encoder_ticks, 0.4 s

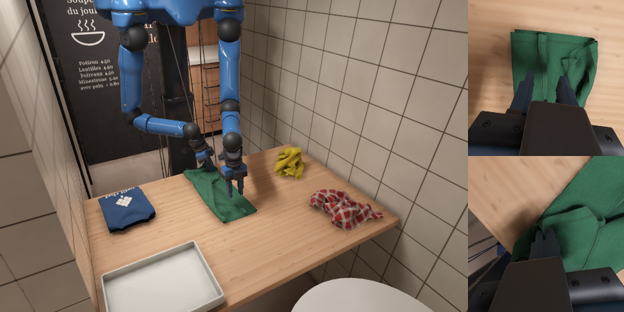R joints -40 -19 112 11 -74 -19, 289 13 39, 13 35 -93, 85 -51 -7, 3. L joints -26 21 77 -3 -89 22, 549 1 80, 15 -1 -99, -7 -100 0, 36. Torso joints 757. Base. Camera 1377 -459 829, -75 41 -52, 47 88 1
1591,1829,3325,2171,1204,1830,3,1752,2286,2920,2011,1030,2295,36,757,0,0,2048

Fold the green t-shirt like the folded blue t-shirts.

1591,1830,3324,2172,1204,1829,0,1728,2358,2765,2037,1104,2419,36,757,0,0,2048
